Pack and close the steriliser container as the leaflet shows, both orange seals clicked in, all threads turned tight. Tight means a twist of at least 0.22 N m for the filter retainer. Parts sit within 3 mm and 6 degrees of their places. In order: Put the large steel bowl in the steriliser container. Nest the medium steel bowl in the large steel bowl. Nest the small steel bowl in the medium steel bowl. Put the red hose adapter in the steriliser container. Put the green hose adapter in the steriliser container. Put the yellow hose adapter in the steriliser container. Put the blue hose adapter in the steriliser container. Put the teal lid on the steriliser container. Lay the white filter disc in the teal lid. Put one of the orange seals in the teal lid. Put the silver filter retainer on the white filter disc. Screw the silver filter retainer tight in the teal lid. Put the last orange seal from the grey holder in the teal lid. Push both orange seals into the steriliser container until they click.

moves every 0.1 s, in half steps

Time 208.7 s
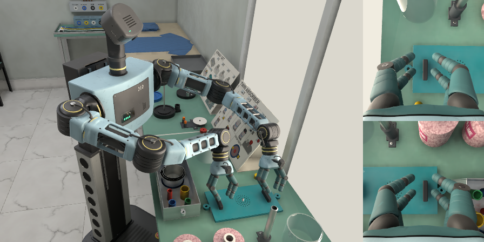C533 R551700437511587451402500478032t518476631i519524631m481524631r481476631e484639419 L600701448511587451402500478032t519524631i519476632m481476631r481524631e550642537

R487546500 L488544497
R489558498 L488556497
R493552500 L493550498
R496532501 L497530500
hold
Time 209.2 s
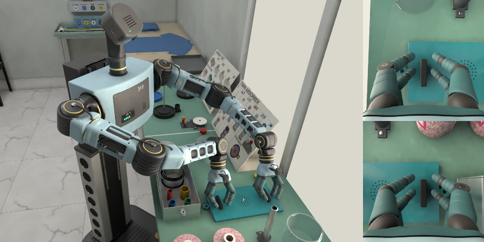C533 R550711437511587451402500478032t518476631i519524631m481524631r481476631e483643421 L599711447511587452402500478032t519524631i519476632m481476631r481524631e549646535

L496502501
hold
hold
hold
hold
Lm500516500r500483499
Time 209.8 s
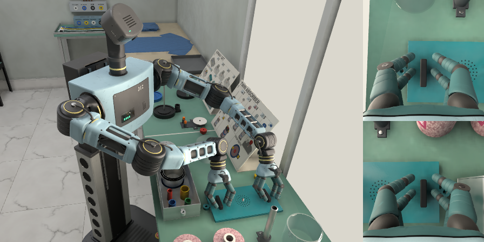C533 R550711437511587451402500478032t518476631i519524631m481524631r481476631e483643421 L599711447511587451402500478032t519524631i519476632m481476631r481523631e549646535

Lm500522495r500478495
Lm500521494r500479494
Lm500517492r500482492
Lm500525487r500475487
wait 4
Rm500484500r500516500
Rm500478495r500522495
